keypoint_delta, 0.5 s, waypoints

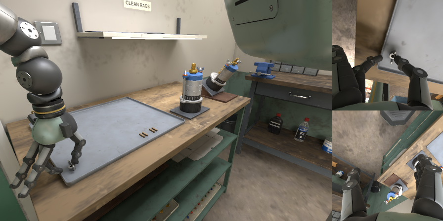R 393 -19 608, 0 100 0, -100 0 -1, 126, tips 0 -75 145, 23 74 147, 0 74 147, -23 74 147. L -260 311 344, 0 100 -1, 49 1 87, 25, tips 0 24 145, 23 -99 132, 0 -19 146, -23 -101 130. Base. Camera 343, 1 40 92, 100 -2 0

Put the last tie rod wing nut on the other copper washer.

R500500500499500499499500499 L504500509501500505496500497t500500500i500496496m500497501r500498499 B500500500
